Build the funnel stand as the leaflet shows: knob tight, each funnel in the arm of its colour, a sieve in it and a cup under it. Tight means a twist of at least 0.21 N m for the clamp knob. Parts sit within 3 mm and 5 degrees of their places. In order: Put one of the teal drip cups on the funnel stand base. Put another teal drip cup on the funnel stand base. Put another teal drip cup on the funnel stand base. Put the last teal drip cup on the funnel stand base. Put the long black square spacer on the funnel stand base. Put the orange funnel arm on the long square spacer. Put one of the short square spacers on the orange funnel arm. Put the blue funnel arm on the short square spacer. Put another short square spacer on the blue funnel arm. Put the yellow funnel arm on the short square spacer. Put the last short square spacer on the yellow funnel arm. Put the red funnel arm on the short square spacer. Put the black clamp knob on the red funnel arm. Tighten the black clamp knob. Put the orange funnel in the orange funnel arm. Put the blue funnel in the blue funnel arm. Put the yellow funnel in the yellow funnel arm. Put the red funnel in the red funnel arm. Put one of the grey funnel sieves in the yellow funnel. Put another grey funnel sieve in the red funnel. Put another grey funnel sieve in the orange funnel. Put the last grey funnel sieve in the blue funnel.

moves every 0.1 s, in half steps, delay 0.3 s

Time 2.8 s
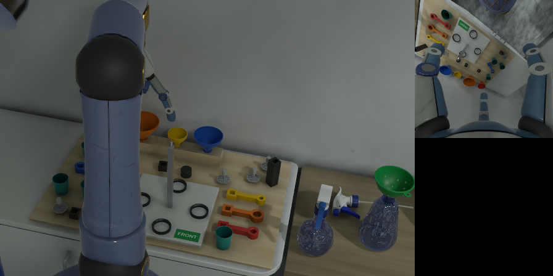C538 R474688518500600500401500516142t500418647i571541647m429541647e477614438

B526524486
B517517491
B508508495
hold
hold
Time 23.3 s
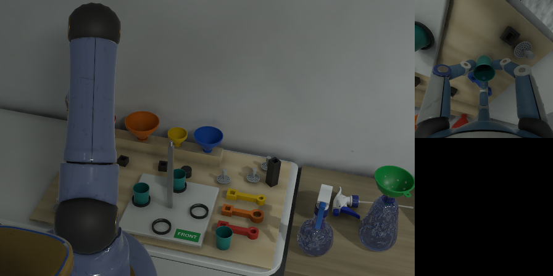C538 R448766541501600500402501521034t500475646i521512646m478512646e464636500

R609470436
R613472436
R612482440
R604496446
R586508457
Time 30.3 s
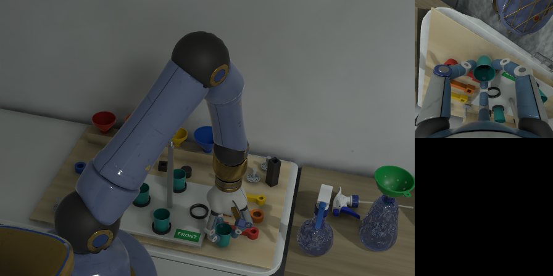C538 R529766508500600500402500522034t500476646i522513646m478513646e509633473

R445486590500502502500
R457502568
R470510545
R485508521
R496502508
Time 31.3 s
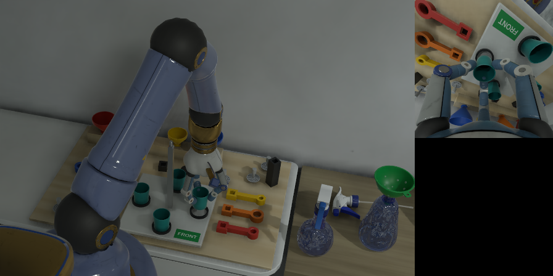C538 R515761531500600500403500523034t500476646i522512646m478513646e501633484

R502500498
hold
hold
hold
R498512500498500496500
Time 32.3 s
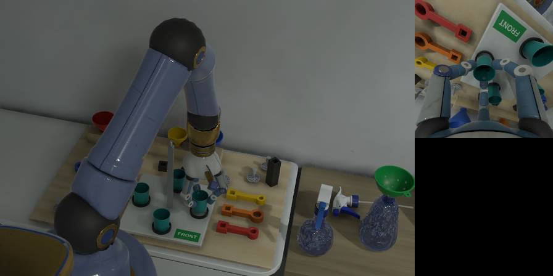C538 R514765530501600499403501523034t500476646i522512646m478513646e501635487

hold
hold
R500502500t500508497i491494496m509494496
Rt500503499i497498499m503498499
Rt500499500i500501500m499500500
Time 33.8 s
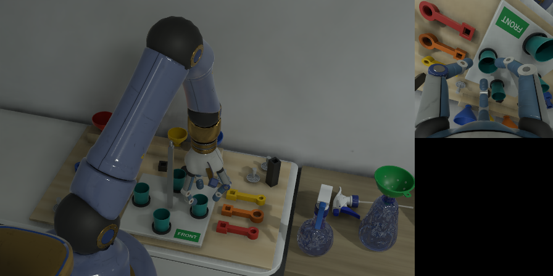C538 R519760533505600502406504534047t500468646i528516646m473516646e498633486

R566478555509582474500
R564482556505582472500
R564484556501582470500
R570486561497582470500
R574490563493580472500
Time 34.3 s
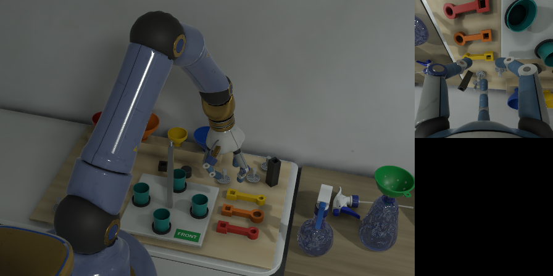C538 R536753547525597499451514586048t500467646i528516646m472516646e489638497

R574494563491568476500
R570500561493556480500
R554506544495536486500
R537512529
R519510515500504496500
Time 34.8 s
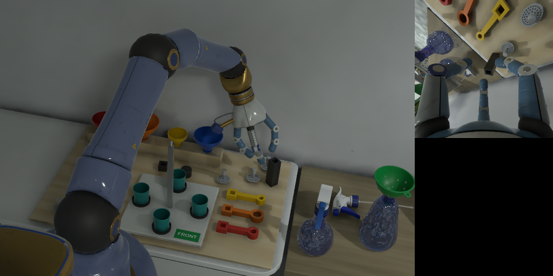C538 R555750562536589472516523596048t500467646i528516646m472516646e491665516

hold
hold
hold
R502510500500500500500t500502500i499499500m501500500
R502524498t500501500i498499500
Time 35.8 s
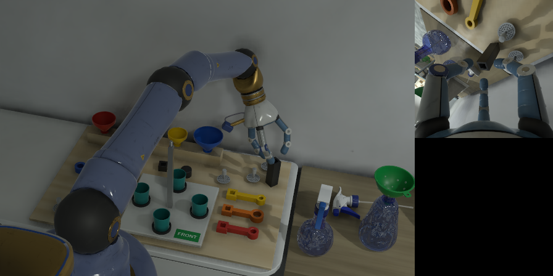C538 R560759565536587468525524594041t500471646i524514646m475514645e496681519

Rt500499500i501501500m499501501
Rt500499500i501501501
Ri502501501
Rt500502501i499499501m501499501
Rt500507500i493496500m506496500
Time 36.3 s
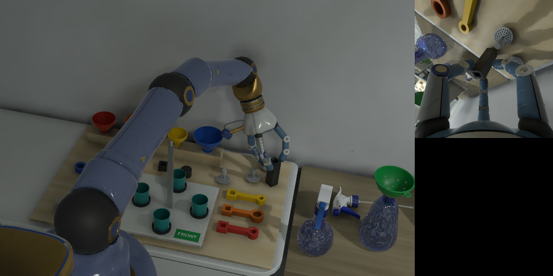C538 R560762565536588468525524594041t500471646i524514646m475514646e496683520

Rt500512500i489494500m510494500
Rt500509500i492496500
Rt500504498i495497497m505497497
Rt500508495i491494493m511493493
Rt500513492i485491490m517489489
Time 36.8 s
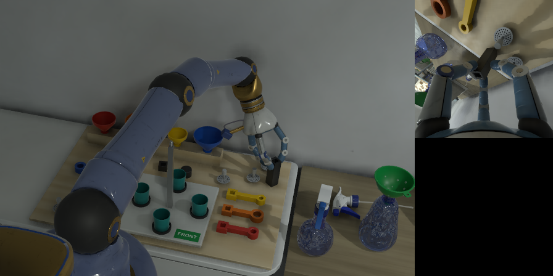C538 R560762565536588468525524594025t500479647i516510647m481511647e496683520

Rt500513494i488493493
R500496498t500514494m513487492
R498486494t500509496i495498498m506489496
R492470488500502500500
R479452473500508500500m506488496
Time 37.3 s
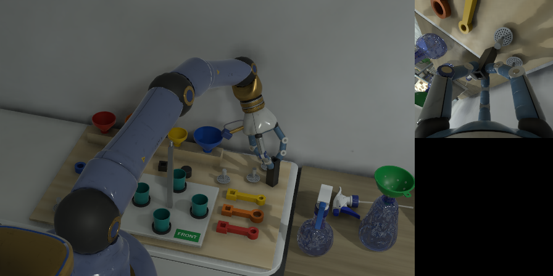C538 R560762565536588468525524594017t500480645i510506642m485512644e496683520

R464438457500516500500i496498498
R446424448500524502500t500511496i495497498m508488495
R434410447500532502500t500512495i494496497m511487493
R426406453498538500500t500514494i492495496m513486492
R422404459498542500500t500515493i492495494m513485491
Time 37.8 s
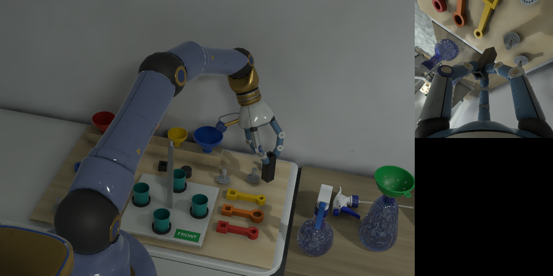C538 R553749557533588465534523591018t500480646i510506643m483511646e490665516

R419406463498544502500
R417408467498546502500
R413408469496546502500
R409410472496546502500
R407414472498542502500i493496496m512484491
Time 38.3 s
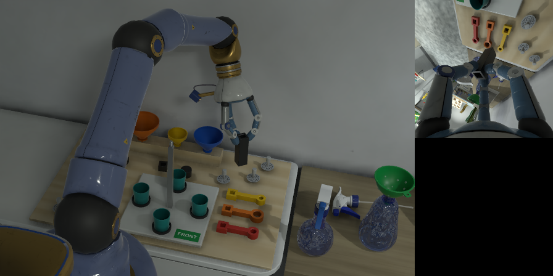C538 R532726547519588456564523573017t500480646i509505642m484510645e479647508

R405420472498538502500
R403434474498530502500
R409454476498524502500
R429482481
R454504486498506502500
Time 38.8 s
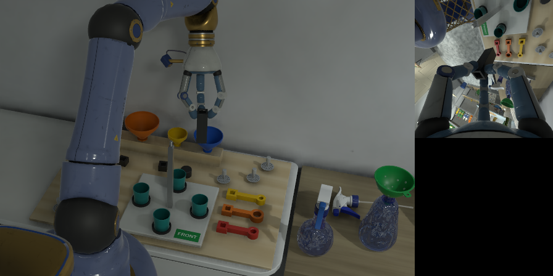C538 R508705540503588452585523548017t500480646i509505642m483510645e470635499

R478508493t500514494i497498499m509485493
Rt500512495i500499500m507487495
R498500500
hold
hold
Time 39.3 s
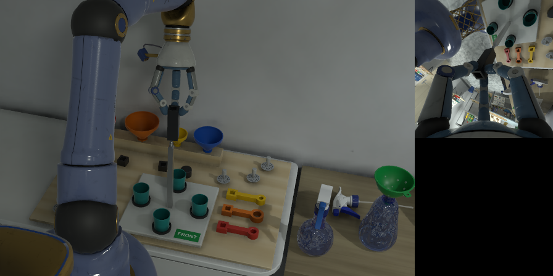C538 R497703537499587451587524542017t500480646i509505642m483510646e466631495

hold
R498502500502504500500t500513494i499498499m509487493
R496506502506508498500m509486493
R496510502508510498500
R496512500506510498500t500514493
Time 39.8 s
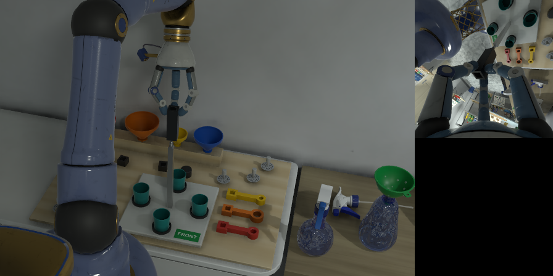C538 R496704537499588452588524542018t500480646i509505642m483510646e466631495

R498516500504506498500
R498518500
R500520500
R500520500
R500518500
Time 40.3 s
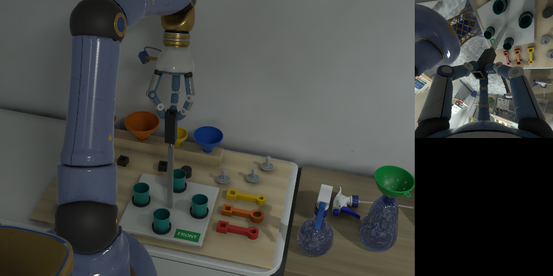C538 R495708538497590456590521537018t500480646i509505642m483510646e466630494

R500518500
R500520500
R500524500
R500532498i499497499m510485492
R500540500t500515493m511485492
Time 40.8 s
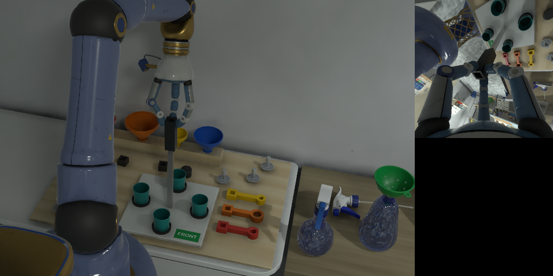C538 R496713538497590456590521537018t500480646i509505642m483510646e466631495

R500548500
R500550500i498497499m511484492
R500552500m512484491
R500552500e493520520
R498552500t499517492i496497498m514483490
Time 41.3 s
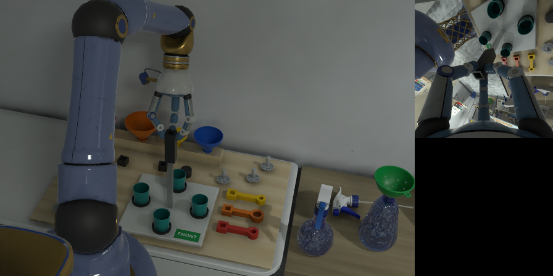C538 R496724537497590456590521537017t500480646i509505642m482510646e466634498

R498552500t499516492
R500554502t499517492i497497498m513483490
R500552502
R498552500t499516492
R498552500
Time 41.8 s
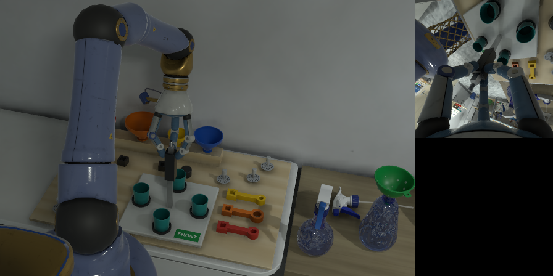C538 R496737537497590456590521537017t500480646i509505642m482510646e465639504

R498552500
R500552500
R500548502
R498542502
R498532502
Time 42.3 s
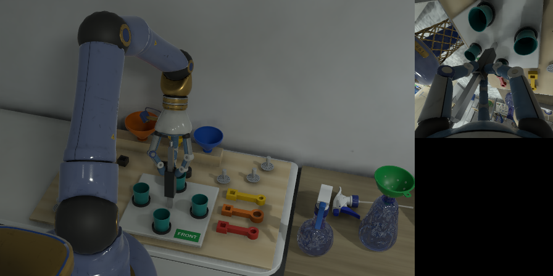C538 R496751537497590456590521537017t500480646i509505642m482510646e466646509

R500522500
R500510500t499517491i498498499
Rt499516492m514483490
hold
hold
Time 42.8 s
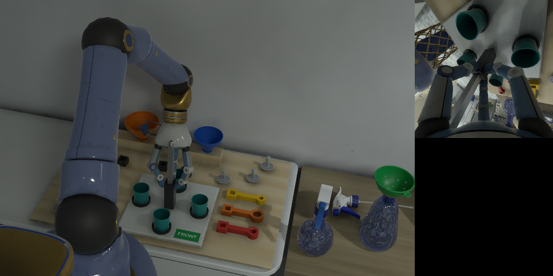C538 R496759537497590456590521537017t500480646i509505642m482510646e466650512

R498502502t500508497i499499500m508492496
Rt500501500i499500500m501500500
Rt500499500i501500500m499500500
R500498500t500498500i502501500m499500500
R500496500t500498499i503501500m499500499
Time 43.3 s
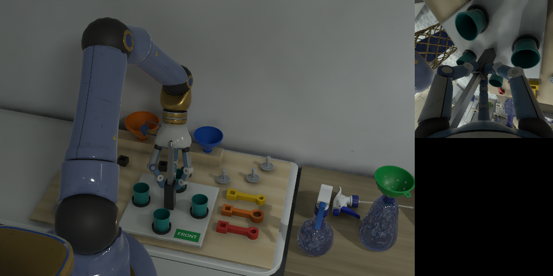C538 R496759537497590456590521537018t500480646i509505643m482511647e466650512

R500494500t500497499i503502500m498500499
R500484502t500492500i512507502m492504499
R506474506502504500500i513508503m491504500
R521472523506518500500t500495501i512507503m495503500
R541480540508536498500i507504502
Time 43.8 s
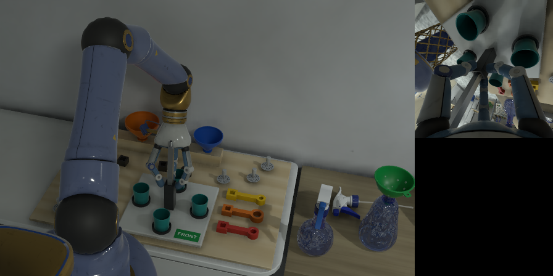C538 R495758538497590456590521537029t500475646i514508643m478513646e466649512

R569494539514558497500m501500500
R589506521520576493500i502501501
R598512500522586489500
R595518488521588485500
R589522479519590483500
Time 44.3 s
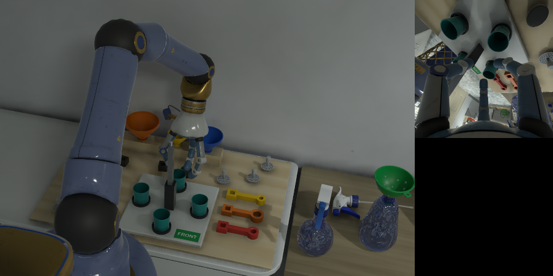C538 R508754545485594469599516502045t500469647i526515646m473515646e476650512

R587524473517590479500
R585528467513590476500
R585532463509588476500
R586536459505580478500
R584536455501568480500
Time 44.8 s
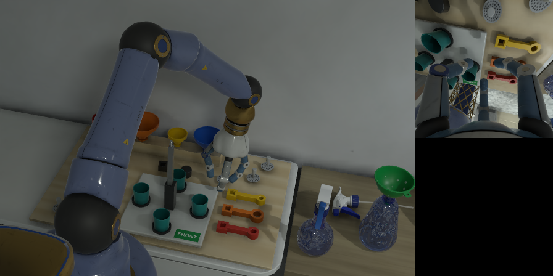C538 R531760541487599496572507431045t500469647i526515647m473515646e485649508

R563534462499544486500e515528515
R541526472498520492500e514522511
R519514485e508510504
R506506492500500498500e502502500
hold
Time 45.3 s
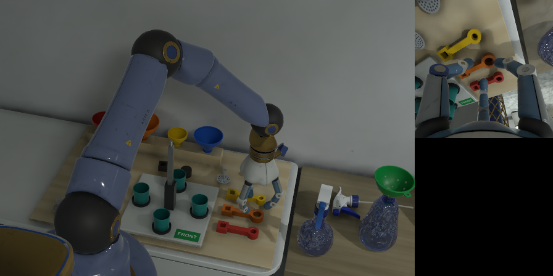C538 R549769531499600500531500405045t500469647i526515647m473515646e490655511

hold
R500512502
R498526504
R498530504
R498526504
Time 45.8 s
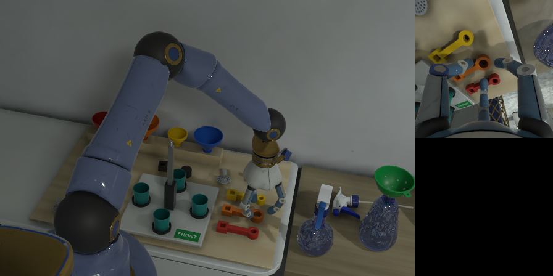C538 R550770530500600500530500405045t500469647i526515647m473515646e491656511

R498516502
hold
hold
hold
Rt500506500i495497500m504498501
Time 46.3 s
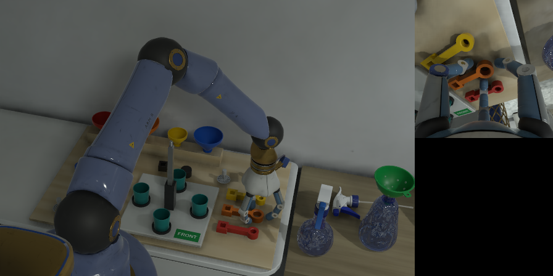C538 R550776531500600500530500405045t500469647i526515647m473515646e492659513

Rt500511500i490494500m509495501
Rt500512500i490494500m510494500
Rt500503499i496498498m504498498
Rt500508496i488493494m512493494
Rt500516491i478488487m522488487
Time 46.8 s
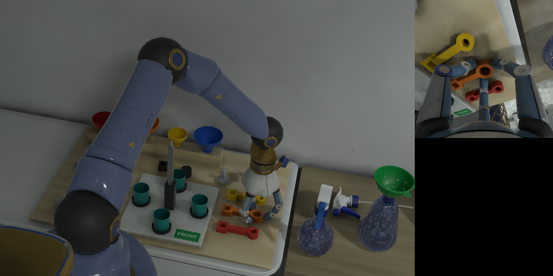C538 R550776531500600500530500405030t500478647i520511647m479512648e492659513

Rt500521489i474486484m526485484
Rt500519490
R500488500
R498468500500496500500
R488442500500480500500t500518491
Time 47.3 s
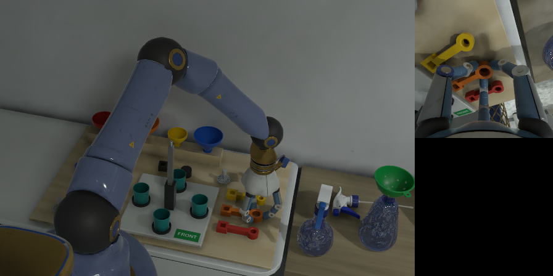C538 R550776531500600500530500405027t500480645i519510646m479511646e492659513

R472420501500454500500
R458408502500432500500
R448408506500416500500
R444416506498408502500
R442424506498408502500
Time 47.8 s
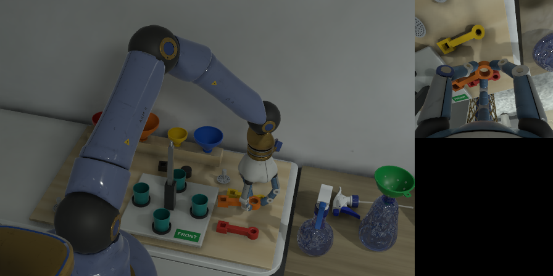C538 R545760532501600501556500417027t500480645i519510646m479511646e486646506

R444432506498408500500
R444436506498408500500
R444440506498408500500i474488485m526486484
R442442506498406502500
R440444504498406502500
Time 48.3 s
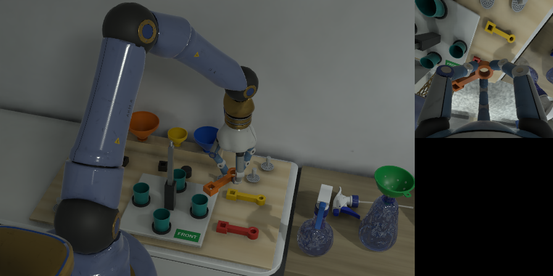C538 R530741533501600501599499484027t500480645i519510646m479511646e478630492

R440448504498408500500
R440448506498408500500
R436450508498410500500
R432450507498410502500
R428450507498408502500
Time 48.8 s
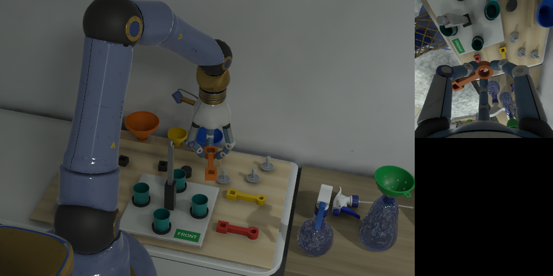C538 R515727534501600501578498563027t500480645i519510646m480511646e473621478

R420452507498408500500
R410456509498410500500
R402470508498416500500
R402492508500428502500
R416512507500450502500i474489485
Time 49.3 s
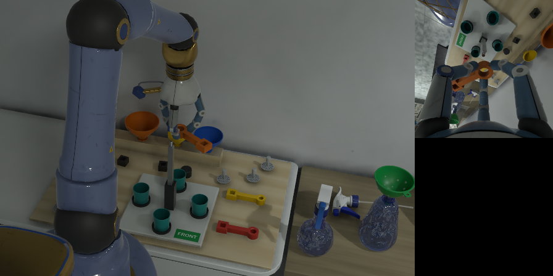C538 R497715536501600501514499599027t500480645i519510646m480511646e470617469

R446526504
R474524503
R492514502500500502500
hold
hold
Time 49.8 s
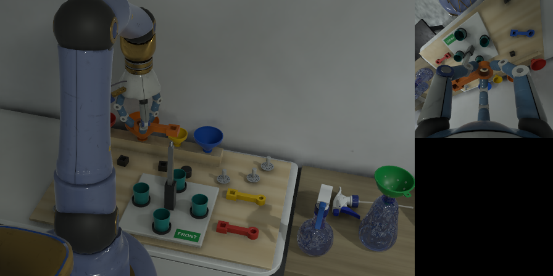C538 R477717538500600501470499595027t500480645i518510646m479511646e466616466

hold
R500510498500502500500
R500520496500504500500
R500526498500504502500
R502526498500502504500
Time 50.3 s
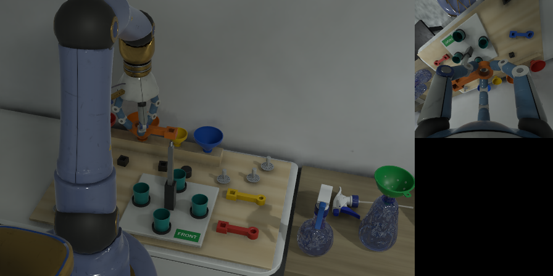C538 R477718538500600501470499595027t500480645i518510646m479511646e466617467

R502528500502500504500
R502530500502500506500
R502532500502500508500
R502538498502500510500
R500550498504500510500e503512528
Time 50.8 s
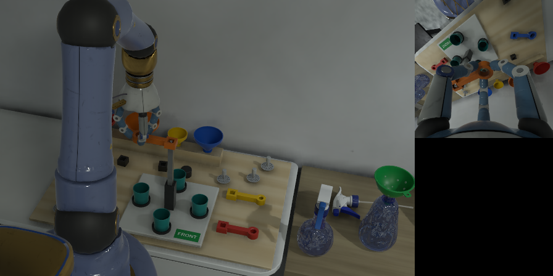C538 R477725538496600501472498596027t500480645i518510646m479511646e467618470

R500558500504500508500
R500564500502500506500
R500566500
R500564498i473490485m527487484
R498558498
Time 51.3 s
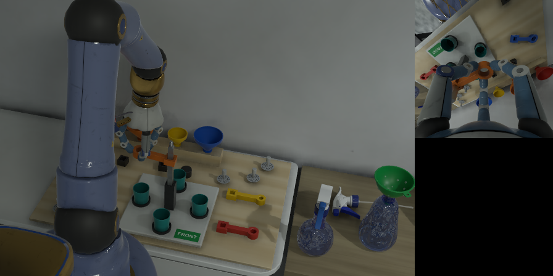C538 R477739538489599503472494596027t500480645i518510646m479511646e468621478

R498546498
R500532500
R500516500
hold
R498500500500500500500t500516492i472488483
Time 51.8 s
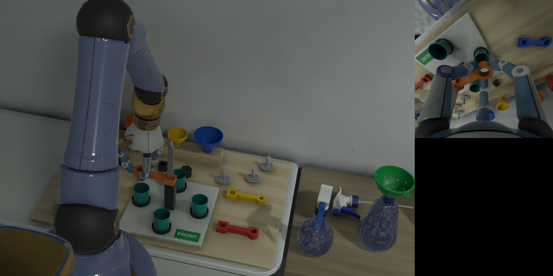C538 R477752538489599503472494596027t500481645i519511646m480512646e470626487

R498500500
hold
Rt500512494i479491488m521489489
Rt500504498i492497497m508496497
R500502500t500499500i501500500m500500501
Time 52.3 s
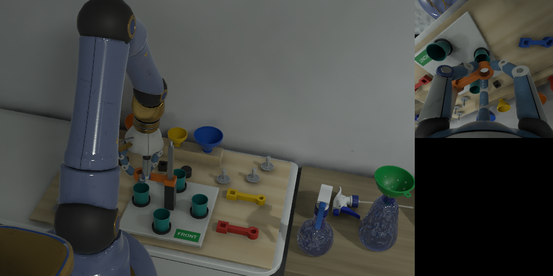C538 R477753538489599503472494596027t500481645i519511646m480512646e470626488

Rt500499500i501501500m499500500
R500498500t500498500i501501500m499501500
Rt500498500i501501499m499501499
R500494500t500495500i505503499m497502499
R500484500t500494501m496502500
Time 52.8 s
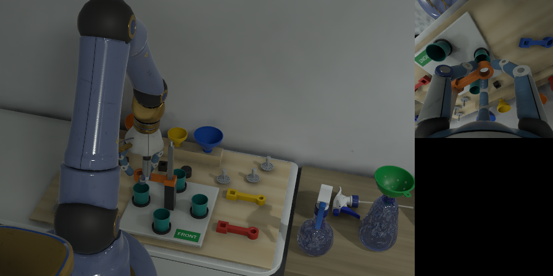C538 R477753538489599503472494596032t500478645i521512647m477513647e470626488

R496472502500498500500t500495501i504502500m497501500
R480464507500490496500t500497501m499500501
R463466517498480494500t500498501
R452486540498468490500
R447508566499454486500
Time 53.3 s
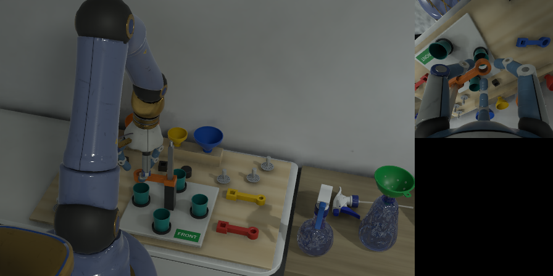C538 R476748538490599503469494595043t500472646i526515646m474515646e469624485

R451534584501440480500
R456550592505430476500
R464562593507428476500
R470566591511432478500
R479566581511442484500
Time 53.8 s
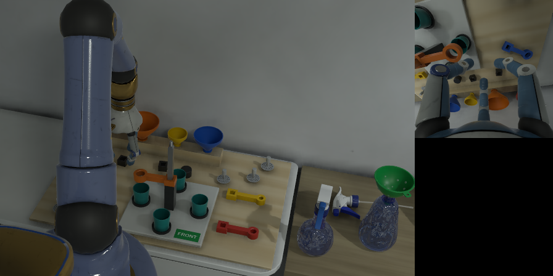C538 R464752555504600501431502572044t500470647i526515646m474515647e460632496

R487560570510456488500
R498546550508474494500
R503530532
R503516516
R502506506502500498500
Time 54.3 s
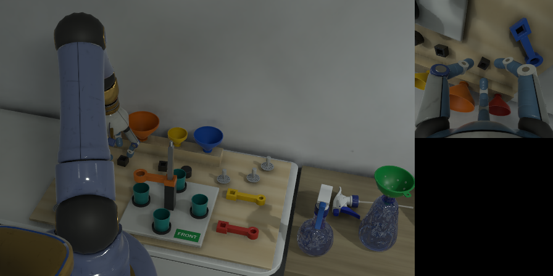C538 R460767575514598511407509535044t500470647i526515646m474515647e454648510

hold
hold
R506510498500500502500t500502500i499499501m502499500
R510522498t500503499i497498499m505497498
R510528498t500509497i489494496m512493495
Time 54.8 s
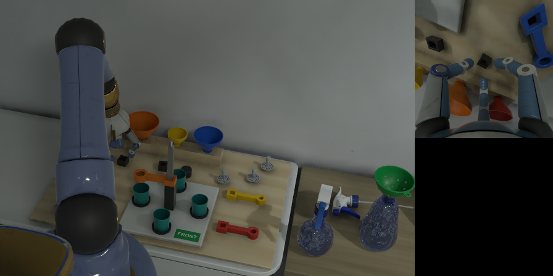C538 R461769577515598512407510535044t500470647i526515646m474515647e454650512

R504524500t500501500i499500500m501500500
R500516500t500498501m497502502
hold
Ri502501501
hold
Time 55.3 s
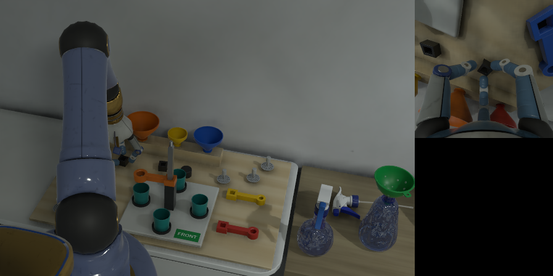C538 R462775577514598512407509535034t500474646i522513646m479512646e455653514

Rt500502500i498499500m503498500
Rt500508500i493496500m508496500
Rt500512500i490494500m511494500
Rt500510500i490494500m505497500
Rt500505500i500501500m500500499
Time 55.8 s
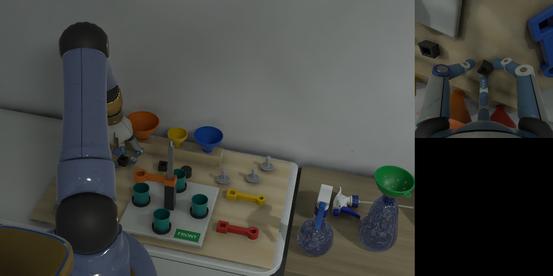C538 R462775577514598512407509535036t500474646i523513646m478513647e455653514

Rt500503498i494497497m508496496
Rt500507496i488493493m515492493
Rt500511494i481489490m520489490
R500496498t500512494i481490490
R502482492t500508497i486494494m513494494
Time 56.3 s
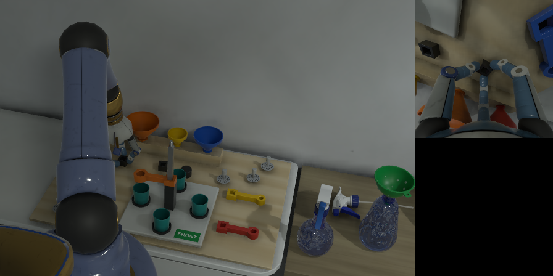C538 R462775577514598512407509535023t500483647i519511647m482510647e455653514

R507464482
R513444464500508500500m514494494
R520428449498520500500t500508496
R526412441498540500500i485494493m515494493
R532400439500560500500t500510495i483493492m516493492e487432431
